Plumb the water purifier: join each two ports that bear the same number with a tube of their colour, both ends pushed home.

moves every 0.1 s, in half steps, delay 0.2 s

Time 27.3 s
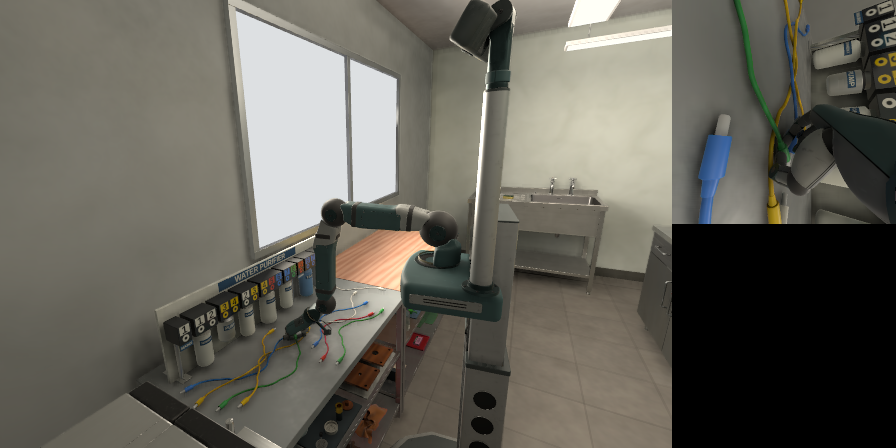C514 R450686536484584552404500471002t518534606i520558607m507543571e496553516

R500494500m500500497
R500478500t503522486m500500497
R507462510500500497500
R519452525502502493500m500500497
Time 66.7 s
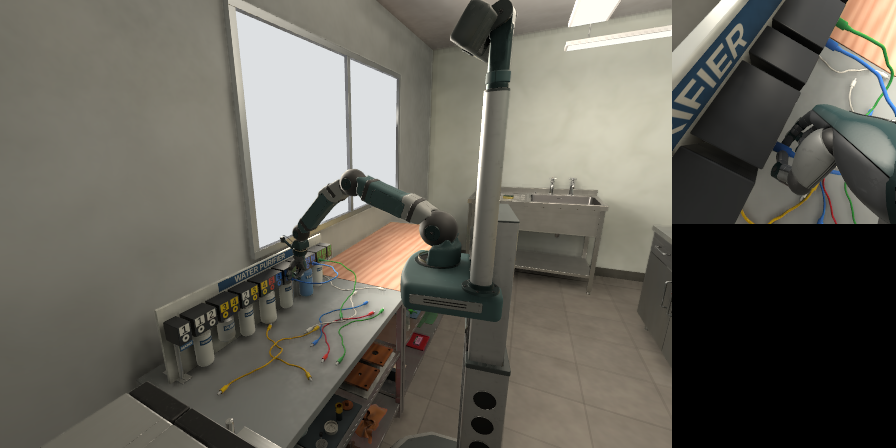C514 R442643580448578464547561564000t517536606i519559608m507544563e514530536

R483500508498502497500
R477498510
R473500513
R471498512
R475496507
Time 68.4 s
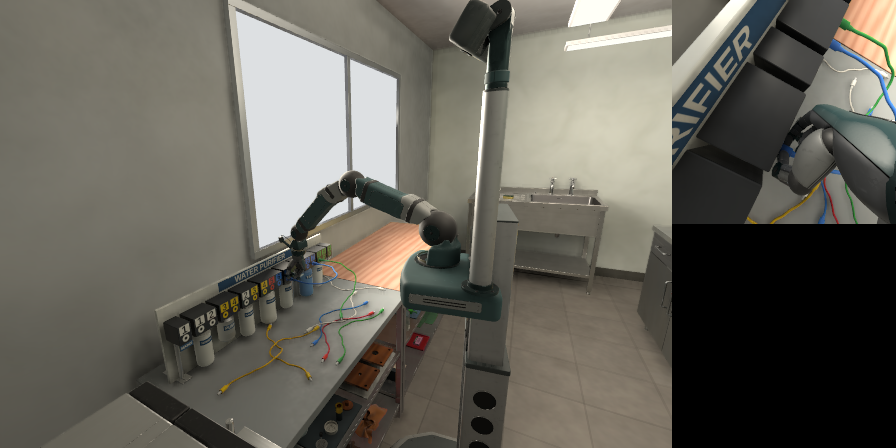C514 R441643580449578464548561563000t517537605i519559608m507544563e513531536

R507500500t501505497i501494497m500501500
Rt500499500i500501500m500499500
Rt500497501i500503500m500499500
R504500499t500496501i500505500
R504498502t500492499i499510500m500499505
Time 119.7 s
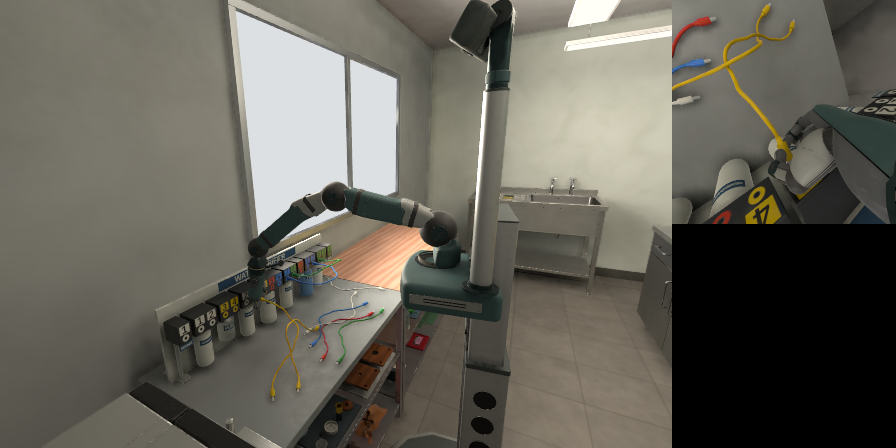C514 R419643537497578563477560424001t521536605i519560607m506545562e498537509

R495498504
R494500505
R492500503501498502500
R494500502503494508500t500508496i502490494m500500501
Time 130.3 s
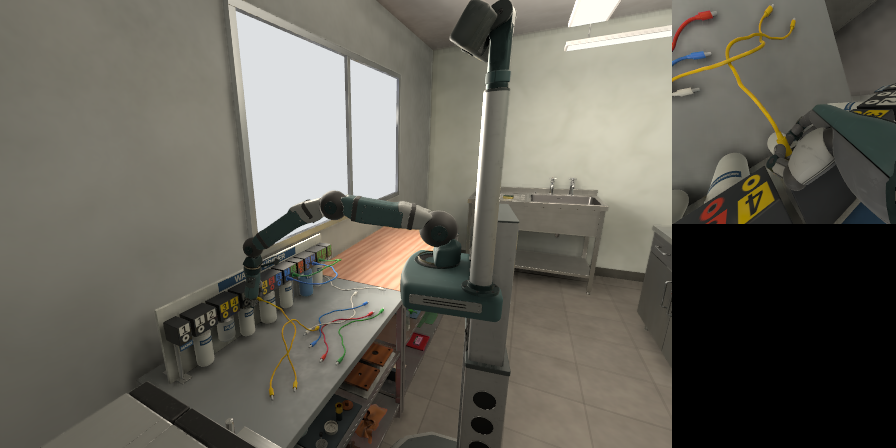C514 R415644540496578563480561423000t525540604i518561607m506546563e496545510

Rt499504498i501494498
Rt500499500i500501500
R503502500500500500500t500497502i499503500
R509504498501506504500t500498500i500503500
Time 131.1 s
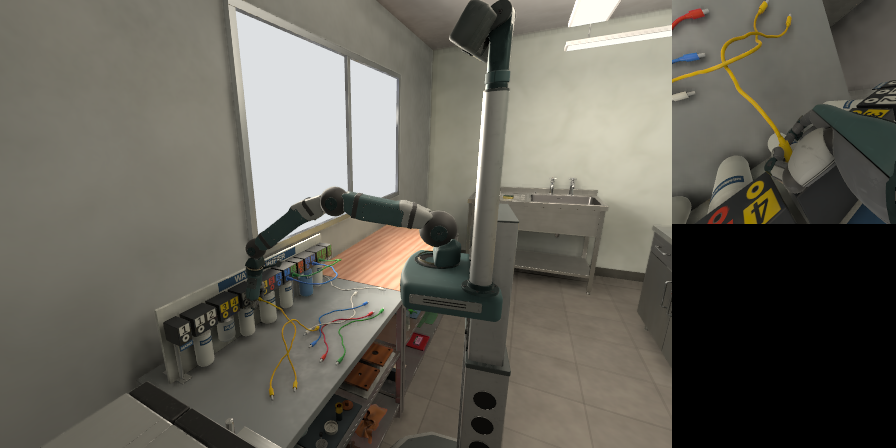C514 R417644539497578563470559425004t525536604i518564607m506546563e497539509

R514500489499516511500t498497501m500499503
R510500493499510508500t495496502m500498507
R503500498t494496502m500498507
Rt495497501m500499507
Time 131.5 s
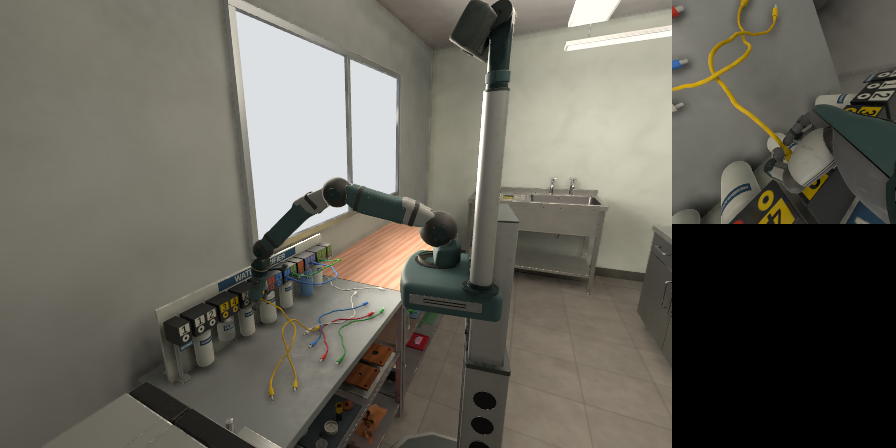C514 R420644537497578563458556428006t523533605i518564607m506544566e499533508

Rm500500505
Rt498505500i500495500m500500504
R504498499t499505500
hold
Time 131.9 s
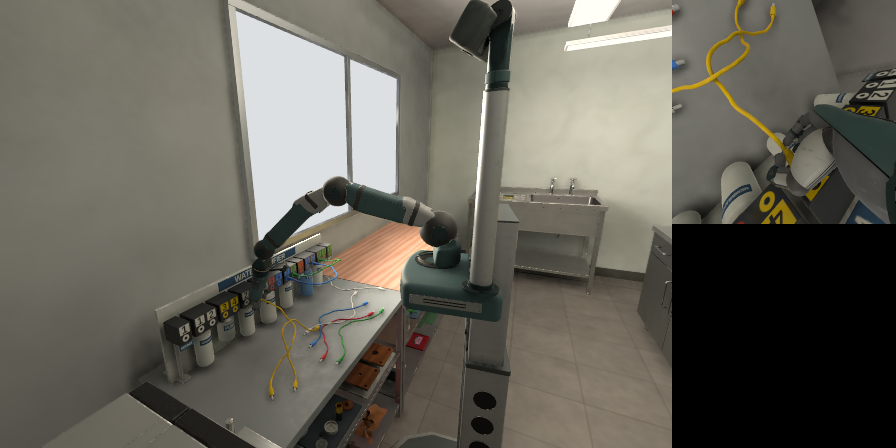C514 R420644537497578563458556429007t518532606i518563607m506543573e499533508

R503498498t500502500i501495500
R502498499i501495500
Ri500498500
Rt500502500i500501499
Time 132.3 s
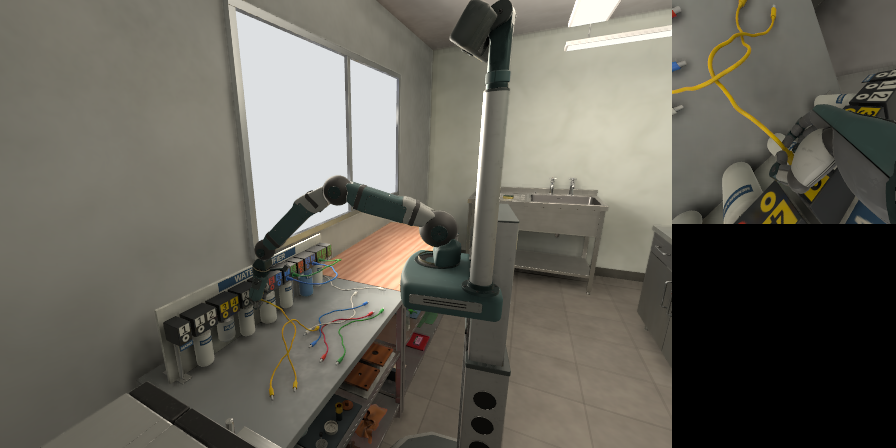C514 R421644536497578563458556428000t518536606i519557608m506543574e499532508

Rt500503500
R498498501i500501500
R491498504t500503500
R485498509t500499500
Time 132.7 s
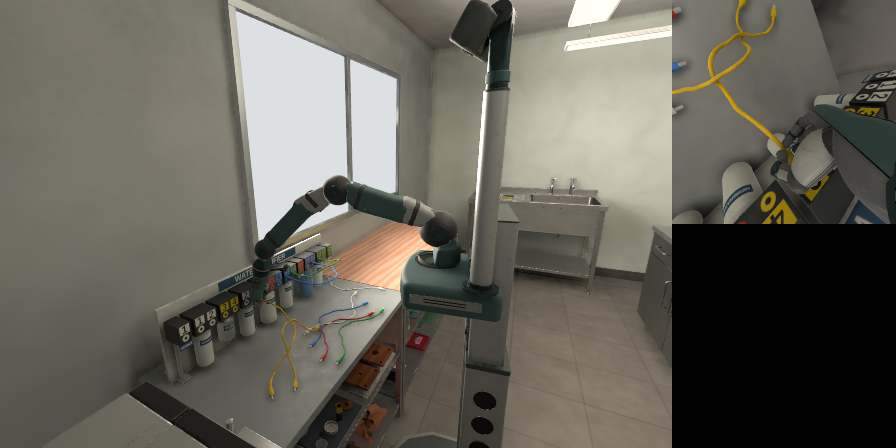C514 R421644536497578563458556429000t518538606i519559608m506543574e499532508

R480498513t500507496i501492496m500500499
R479498516500500500500t501514491i503484491m500500497
R481496517t501520487i505479486
R481494522i504480486m500500497
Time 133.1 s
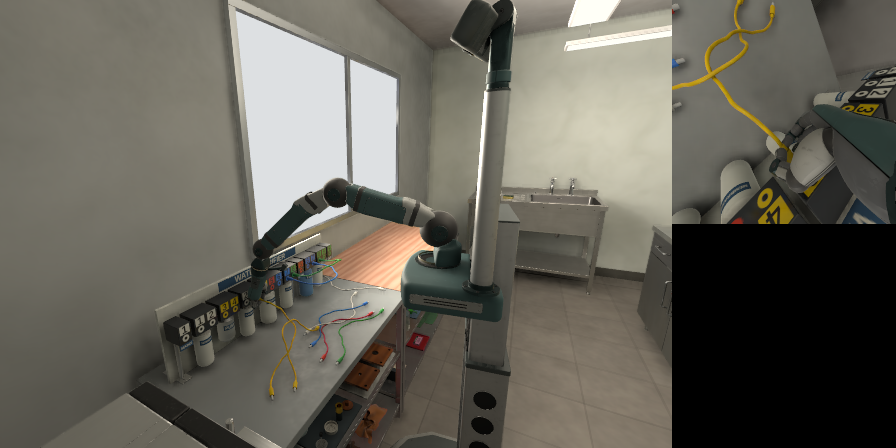C514 R419644538498578563459556428000t521540605i518559608m506543573e498535509

R481492525m500500497
R481492525i504480487m500500497
R480492523t499516490m500500497
hold
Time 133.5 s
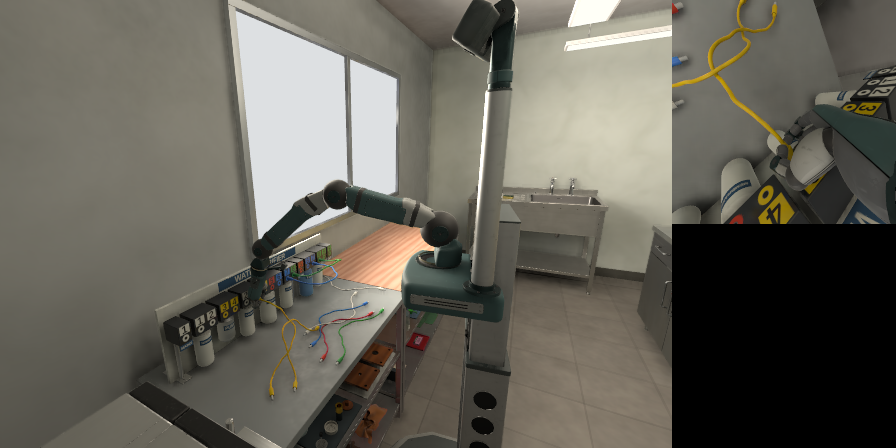C514 R419644539498578563460557428000t522543603i520559607m506543569e498536510

R481492522500504503500m500500497
hold
Rm500500497
R477492520
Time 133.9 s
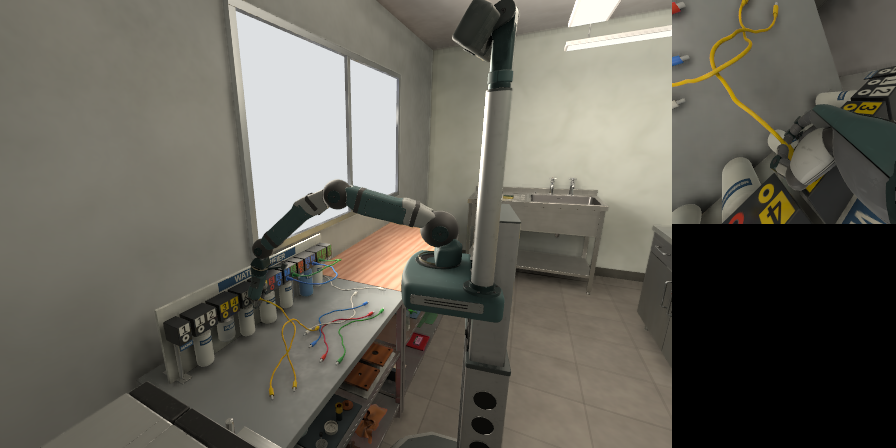C514 R419644539498578563460557428000t521543603i520559607m506543566e498536510

R475492517
R474490515m500501498
R472490516
hold
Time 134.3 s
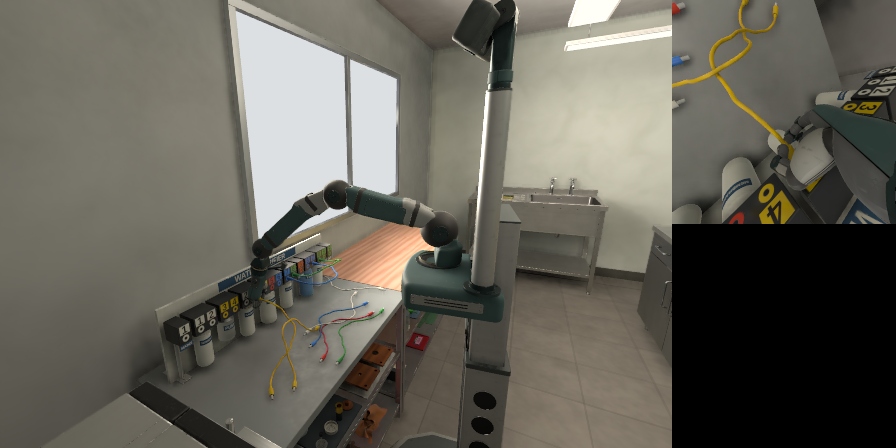C514 R419644539498578563460557428000t521543603i519559607m506544564e498536510

hold
hold
R486496508
R492498499
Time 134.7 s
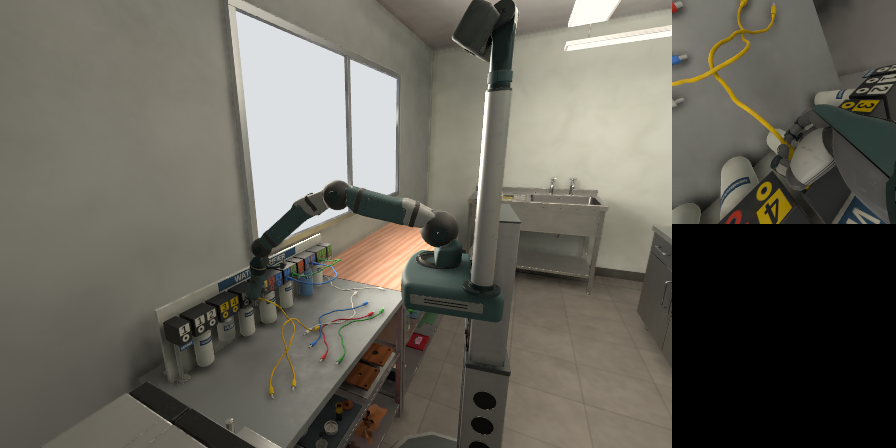C514 R418643539498578563460557428000t521543603i519559607m506544563e498537510

R499500496500502503500
R503500490
R504500489
R507500490
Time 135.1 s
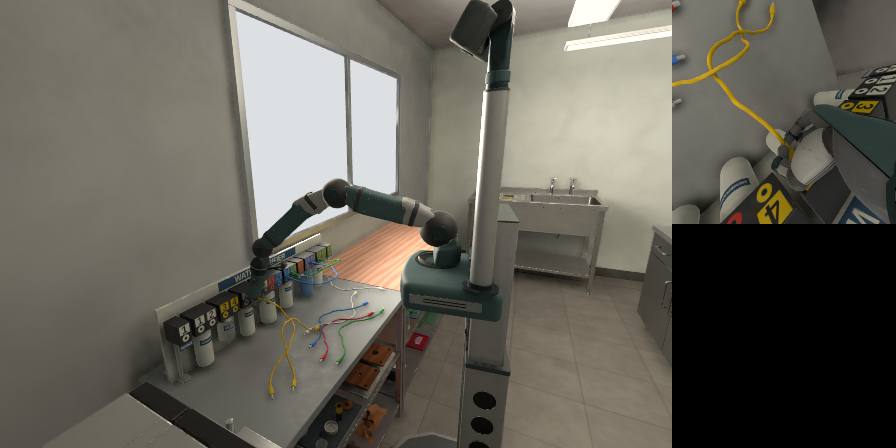C514 R419643538497578563458556428000t519543603i519559608m506544563e499534509

hold
R505500491
Rt502517489i504480485m500501500
hold
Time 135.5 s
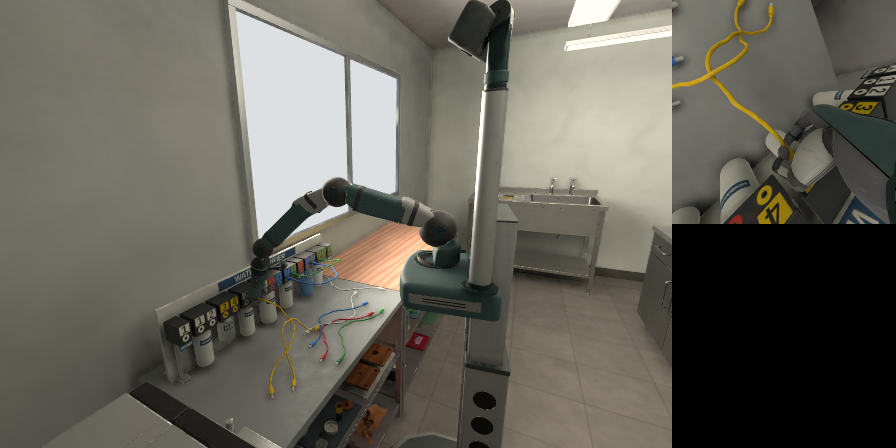C514 R419643538497578563458556429000t519542604i518558609m506544563e499534509

hold
R504502495t501510494i503486490m500499503
R500502497t500496500i500500496m500498507
R499502498t499485502i499510499m500499507
Rt499484503i499512499m500498505
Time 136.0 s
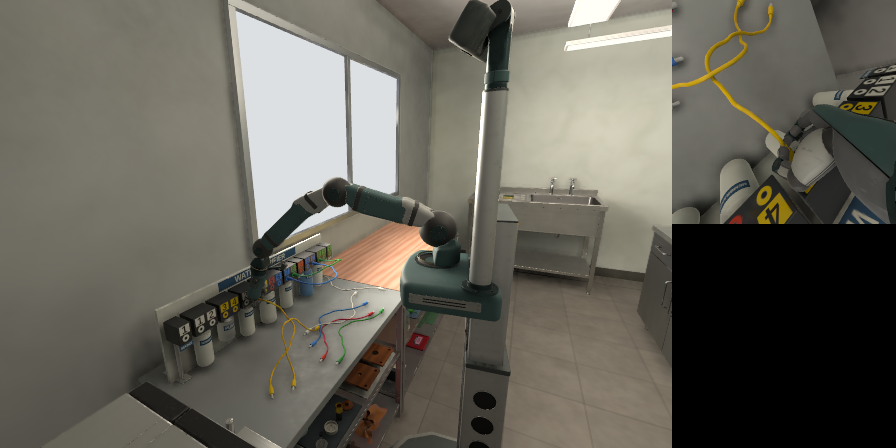C514 R419644538498578562458556429000t518541604i518557609m506544564e499535509

R500498500t499485502i499511501m500500502
R500496500t499494500i499504500m500500505
R500488493500498500500
R502480483t500501500i500499500
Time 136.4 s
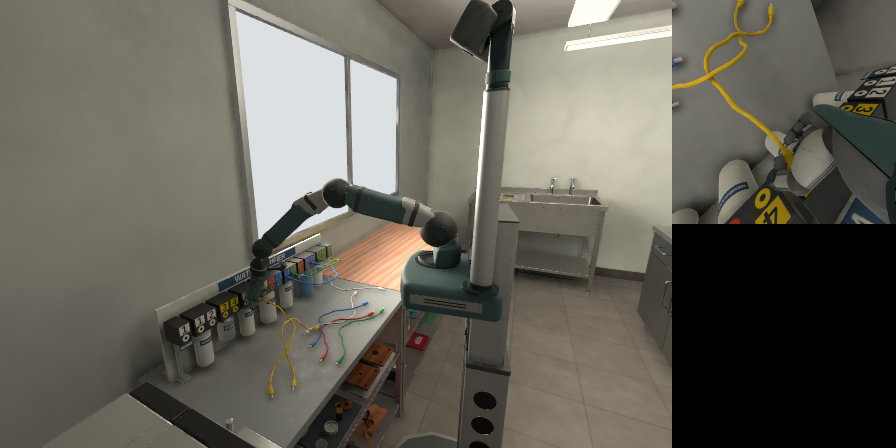C514 R418643537497578563458556428017t517524607i517569607m506543570e499534509

R508468471500496500500t500501500
R512464463500496500500
R513470455498502504500
R511484446495510506500
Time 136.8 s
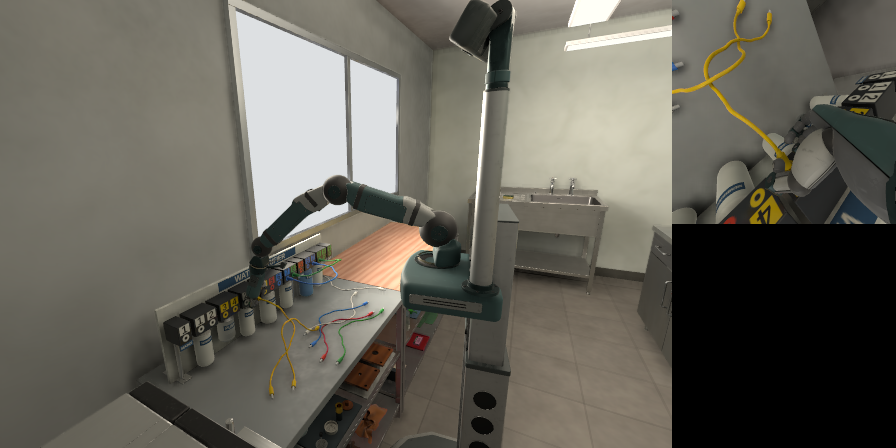C514 R419640534496578563459556428017t517524606i517569607m506543574e500531507

R510498431493518510500
R513508415490522513500
R518516395485528517500
R520522384482530519500
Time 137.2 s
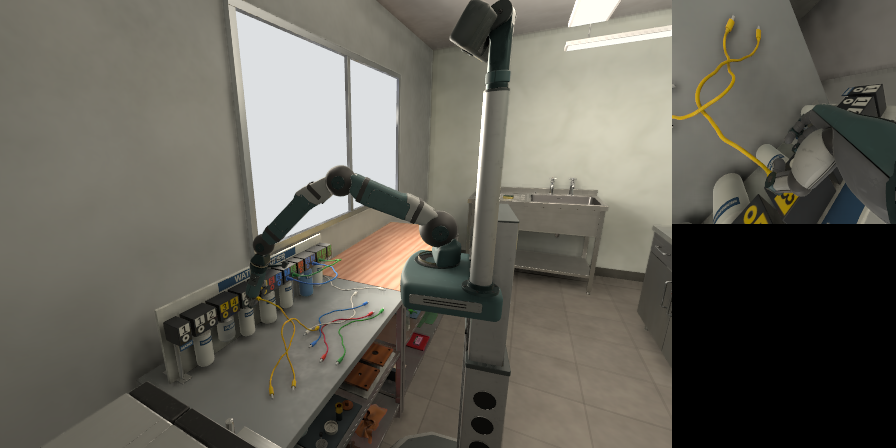C514 R422636521496580560451551429016t517525606i517569607m506543574e502522500

R525530378479532519500
R527538381478530517500
R535548388475530517500
R544560396474530515500
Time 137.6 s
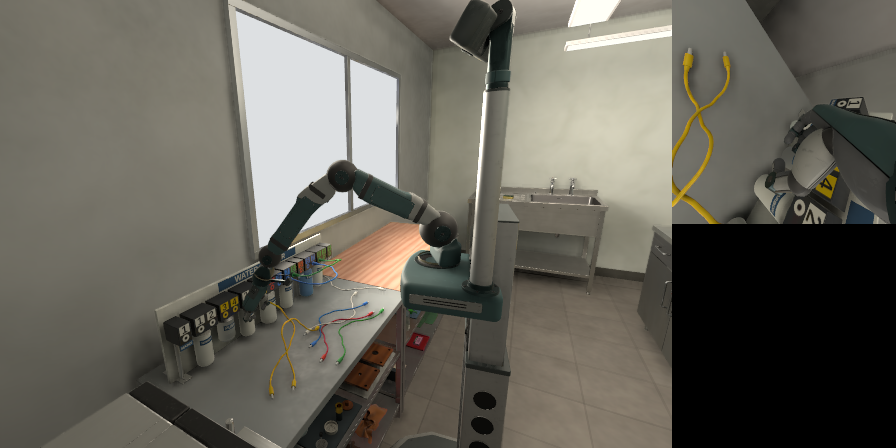C514 R425641501497586551433537435016t517525606i517569607m506543575e503519492

R547568401471532515500
R548570408468534514500
R541562418469530512500
R530552431473524511500
